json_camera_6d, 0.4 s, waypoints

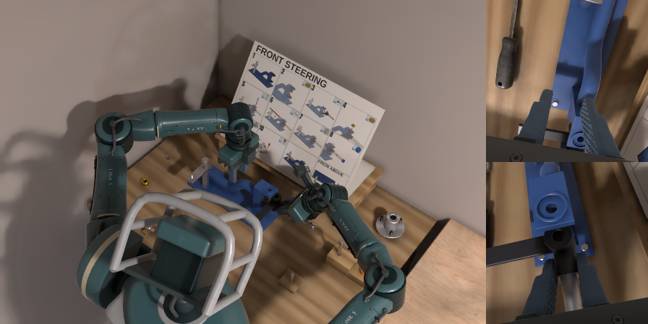R 111 122 1808, -51 18 84, 63 -58 51, 22. L -14 29 1780, -2 65 76, 64 -58 51, 33. Base. Camera 1533, 2 -65 -76
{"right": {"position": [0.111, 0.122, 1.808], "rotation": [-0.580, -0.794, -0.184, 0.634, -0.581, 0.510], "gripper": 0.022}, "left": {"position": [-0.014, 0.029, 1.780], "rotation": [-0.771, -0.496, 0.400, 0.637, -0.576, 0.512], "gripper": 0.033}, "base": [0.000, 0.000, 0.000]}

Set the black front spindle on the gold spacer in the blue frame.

{"right": {"position": [0.107, 0.119, 1.809], "rotation": [-0.579, -0.794, -0.185, 0.634, -0.581, 0.510], "gripper": 0.000}, "left": {"position": [-0.014, 0.029, 1.779], "rotation": [-0.771, -0.496, 0.400, 0.637, -0.576, 0.512], "gripper": 0.033}, "base": [0.000, 0.000, 0.000]}
